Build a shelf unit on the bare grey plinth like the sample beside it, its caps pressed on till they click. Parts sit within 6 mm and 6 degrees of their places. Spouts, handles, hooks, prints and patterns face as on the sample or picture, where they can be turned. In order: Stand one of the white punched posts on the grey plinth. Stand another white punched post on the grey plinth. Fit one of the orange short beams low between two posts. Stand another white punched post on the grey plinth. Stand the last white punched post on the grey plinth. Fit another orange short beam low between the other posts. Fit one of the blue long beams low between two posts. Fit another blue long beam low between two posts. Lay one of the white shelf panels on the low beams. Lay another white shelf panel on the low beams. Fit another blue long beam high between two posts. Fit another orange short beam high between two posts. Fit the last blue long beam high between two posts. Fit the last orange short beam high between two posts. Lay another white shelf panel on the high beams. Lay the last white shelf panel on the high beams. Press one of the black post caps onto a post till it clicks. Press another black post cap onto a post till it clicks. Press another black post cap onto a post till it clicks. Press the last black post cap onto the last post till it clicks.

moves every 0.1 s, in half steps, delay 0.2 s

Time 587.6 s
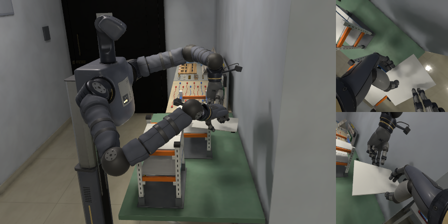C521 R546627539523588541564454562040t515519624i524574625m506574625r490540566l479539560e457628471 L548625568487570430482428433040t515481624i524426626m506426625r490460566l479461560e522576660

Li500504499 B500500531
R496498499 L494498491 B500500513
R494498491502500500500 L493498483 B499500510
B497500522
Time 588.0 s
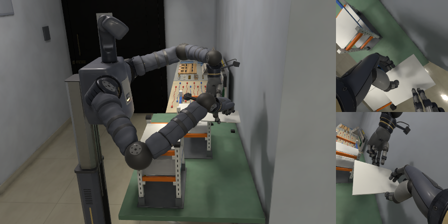C521 R551627555519589542558455568040t515519624i524574625m506574625r490540566l479539560e470628476 L551625584494569428489428432040t515481624i524426625m506426625r490460566l479461560e515576671

R501498504 L499500496 B495500540
R501498516 B493500554
B492500564
R496498513 Li499503500 B491499570
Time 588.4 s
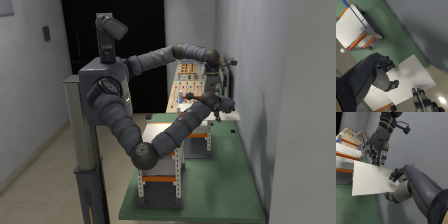C521 R552627563515588545552455572040t515519624i524574625m506574625r490540566l479539560e480628482 L550625592500570428494429430040t515481624i524426625m506426625r490460566l479461560e504576680

L495498495m499502500 B491499572
B491499569
R498496500 L499500492 B492500564
B493500556
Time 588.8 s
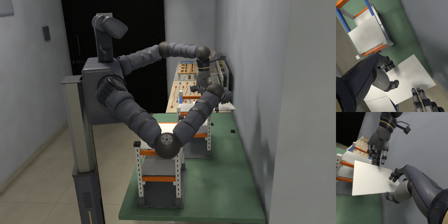C521 R552627595505588546536455582040t515519624i524574625m506574625r490540566l479539560e499628498 L543625622515569430509428431041t515481624i523425626m506425625r490460566l479461560e480576698

R499498504 B494500545
Rt504508500 L501500494i500504499 B496500530
Lm501503499 B498500515
R501500494 L502500486
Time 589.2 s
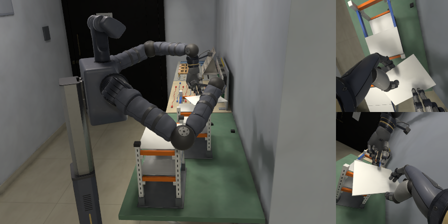C521 R547626616498589546522455587040t515519624i524574625m506574625r490540566l479539560e509628511 L535625642526569433520428434041t515481624i523425626m506425626r490460566l479461560e463576706

hold
Li500503500m500503500
R497498505t504509498
hold
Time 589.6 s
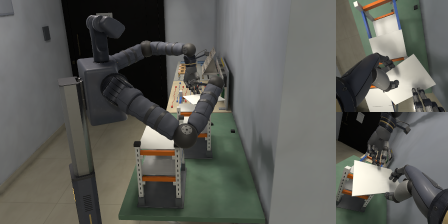C521 R547627617498588547521455587041t515519625i524574625m506574625r490540566l479539560e509628511 L534625643527570433521428434040t515481624i523426625m507426625r490460566l479461560e462576706

hold
hold
hold
Rt504507499
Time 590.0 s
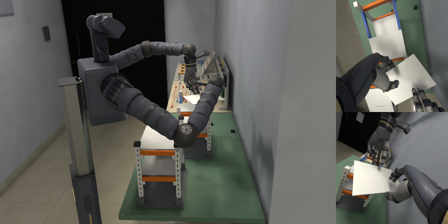C521 R547627617498588547521455587040t515520624i524574625m506574625r490540566l479539560e509628511 L534625643527569433521428434041t515481624i524425625m506425625r490460566l479461560e462576706

L501500496
hold
R495494507 L498496500i500504499m500504499
R492488511 L495490505
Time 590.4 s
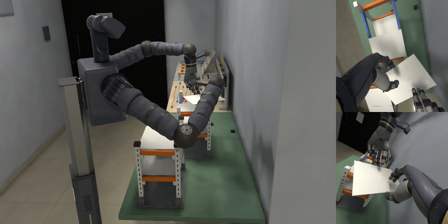C521 R547627617498588547521455587040t515520624i524574625m506574625r490540566l479539560e509628511 L534625643527569433521428434041t515481624i524425625m506425625r490460566l479461560e463576706

R485478521502500502500 L490480512i500504500
R478466530 L481470523
R474458539 L477460532
R470456541 L475458534
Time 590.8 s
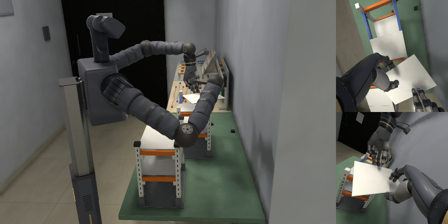C521 R545624620497588547522455586040t515519624i524574625m506574625r490540566l479539560e511627514 L532622645527570433521428434040t515481624i524426625m507426625r490460566l479461560e460575708

R472458541 L475460534500502500500
R474462539502502500500 L479462532m499503500
R473464535502506500500 L483466531500504500500
R473468535502508500500 L483470531500508500500i499504499
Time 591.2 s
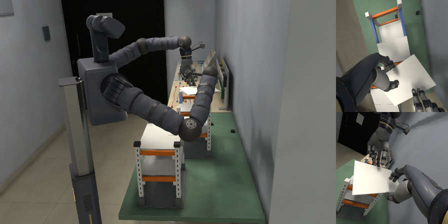C521 R540614629497588547522454586040t515519624i524574625m506574625r490540566l479539560e515624520 L527612655526570433520428433040t515481624i524426626m506426625r490460566l479461560e454572713

R475470534502508500500 L484472529498508500500
R477476532500510500500 L488478528498510500500
R478482528500510500500 L494484525500512500500
R478484526502512502500 L496486523500512500500i500503500
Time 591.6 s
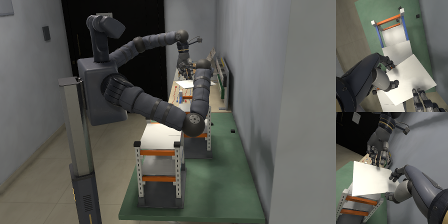C521 R536609634500588547526454585040t515519624i524574625m506574625r490540566l479539560e518622526 L524607661523569432517428433040t515481624i523426625m506426625r490460566l479461560e449571717

R479486524502514502500 L497488521500512500500m501502499e489496506
R480488526502514500500 L496490523500514500500e492492503
R480490526502514500500 L496490523500514500500
R478490528500514500500t503508499 L498492525498514500500
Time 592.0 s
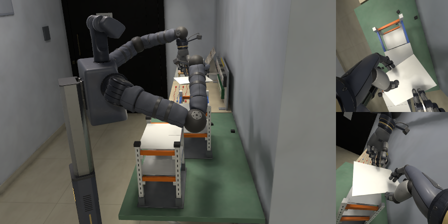C521 R532606639504588547534455582040t515519624i524574625m506574625r490540566l479539560e520620531 L523605667517570430511428431040t515481624i524426625m506426625r490460566l479461560e447570718

R480494527500516500500 L500494524498516500500
R480494529502516500500 L500498524500518500500
R480498529502516500500 L500498524500516500500m499503500
R480498529500518500500t504508499 L500500524500516500500
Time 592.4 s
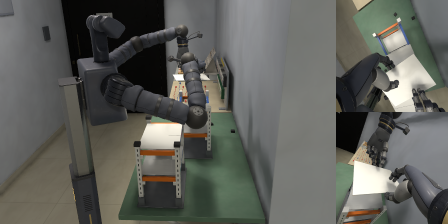C521 R528604645510588546544455578040t514519624i524574625m506574625r490540566l479539560e522619538 L522603673508569428502428430041t515481624i524425626m507426625r490460566l479461560e446571719

R481500531500518500500 L500502526500518500500
R483502531502518500500 L502504526500518500500
R485506533502516500500 L504508526500516500500m500503500
R487510534502516500500t505508499 L504512526500516500500
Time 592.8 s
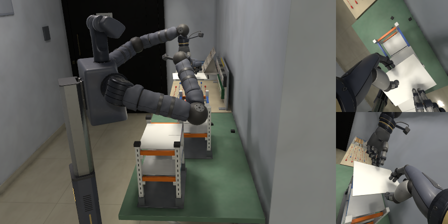C521 R525604650515588545552455572040t514519624i524574625m506574625r490540566l479539560e523619547 L522603679500570428494428430041t515481624i524425626m506426625r490460566l479461560e446572719

R490514536500516500500 L506516527500516500500
R490516536500516500500 L506518527498514500500
R494522539502512500500 L507526529498512502500
R500532540502508500500 L509534533500510502500
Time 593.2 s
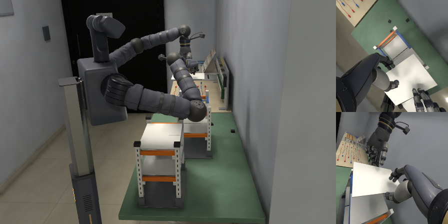C521 R522608658520588542561455565040t515519624i524574625m506574625r490540566l479539560e522619557 L523606687491570429486428432041t515481624i524425626m506425626r490460566l479461560e447575720

R507540541502506500500 L511542533i499505499
R511544541e491516520 L513546532
R515548540502498500500 L511548533500498500500
R519548540502494498500 L511552531500494500500m501503499
